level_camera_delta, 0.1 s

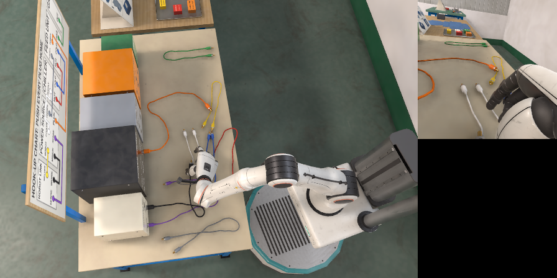R -38 1633 549, -37 87 34, 39 -19 90, 53, tips 21 15 176, 21 117 178, 9 62 105, -14 58 94, -31 55 84. Base. Camera 1683, 2 93 38, 100 -3 0

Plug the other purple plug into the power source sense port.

R494503486494510503491t501508495i500491490m500500500r500500499l500500500 B500500500
